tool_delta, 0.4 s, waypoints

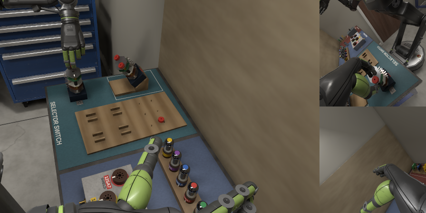R 64 247 162, 56 14 82, 83 -6 -55, 96, tips 15 -12 123, 21 106 124, 4 106 125, -13 107 122, -28 104 102. L -276 554 786, 0 100 1, -25 -1 97, 27, tips 15 -26 124, 24 -68 125, 6 -68 125, -10 -41 61, -22 -39 54. Base. Camera 684, 6 69 72, 100 -9 0

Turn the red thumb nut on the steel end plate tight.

R500501500501500500500 L501499500501500398501t500500500i500500500m501500500r500501505l501500503 B500500500
